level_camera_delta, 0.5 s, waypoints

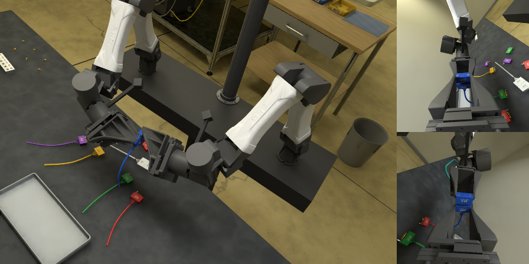R -28 661 606, 62 17 -76, -40 -77 -50, 31. L -1 639 617, -87 17 45, 41 75 52, 31. Camera 1659, 14 70 70, 98 -19 0

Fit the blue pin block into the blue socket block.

R502498502499499500495 L500500500500499500495
